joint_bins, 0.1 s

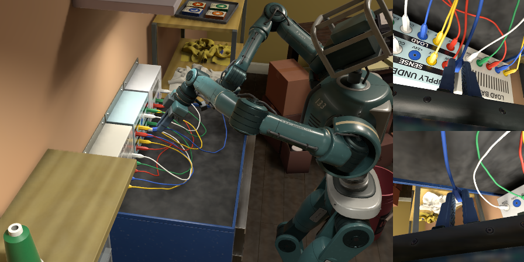R joints 122 31 -126 115 80 -86 131, 471 -220 102, 36 -46 -81, 79 61 0, 13. L joints 114 13 -112 78 -99 73 -98, 619 70 162, 55 15 -82, -27 96 0, 13. Torso joints 442. Base. Camera 319 1377 1082, 11 -81 -57, -99 -15 3

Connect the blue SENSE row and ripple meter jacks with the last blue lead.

127 133 128 123 122 136 109 0 127 125 129 127 128 127 125 0 128 128 128 128
